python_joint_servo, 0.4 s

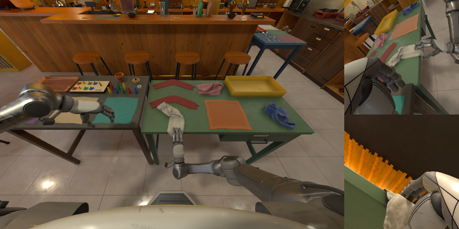R joints 30 12 -99 50 -81 -103 142, 529 -20 771, 99 5 -9, 9 1 100, 85, tips 10 0 134, 25 102 136, 7 102 135, -12 102 131. L joints 6 83 -9 134 92 -57 -16, 461 343 1000, 0 0 -100, -50 87 0, 69, tips 12 -8 134, 25 -94 135, 7 -93 135, -11 -94 131. Torso joints 763. Base. Head 0 50. Camera 131 2 1457, 64 0 -77, 0 -100 0
right.servo_j([0.522, 0.217, -1.737, 0.878, -1.418, -1.804, 2.482])
right.gripper.move(0.085)
right.move_thumb(0.010, 0.000, 0.134)
right.move_index(0.025, 0.102, 0.136)
right.move_middle(0.007, 0.102, 0.135)
right.move_ring(-0.012, 0.102, 0.131)
left.servo_j([0.110, 1.444, -0.151, 2.340, 1.613, -0.998, -0.284])
left.gripper.move(0.069)
left.move_thumb(0.012, -0.008, 0.134)
left.move_index(0.025, -0.094, 0.135)
left.move_middle(0.007, -0.093, 0.135)
left.move_ring(-0.011, -0.094, 0.131)
torso.move(0.763)
base.move(0.000, 0.000, 0.000)
head.move(-0.002, 0.871)

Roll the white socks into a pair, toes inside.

right.servo_j([0.513, 0.225, -1.708, 0.894, -1.447, -1.789, 2.469])
right.gripper.move(0.080)
right.move_thumb(0.010, 0.002, 0.134)
right.move_index(0.025, 0.100, 0.135)
right.move_middle(0.007, 0.101, 0.135)
right.move_ring(-0.012, 0.100, 0.132)
left.move_thumb(0.011, -0.008, 0.134)
left.move_ring(-0.011, -0.095, 0.131)
